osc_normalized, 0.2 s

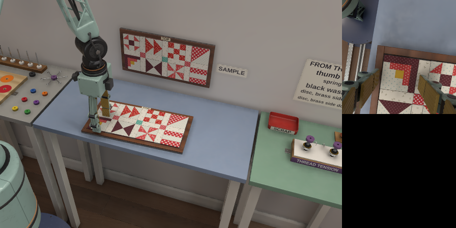R 389 -272 42, 0 0 -100, 100 6 0, 85. Base. Camera -482 -810 972, 72 20 -67, 30 -95 3

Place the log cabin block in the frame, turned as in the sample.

[0.001, 0.000, 0.012, 0.000, 0.000, 0.000, -0.02, 0.000, 0.000, 0.000]
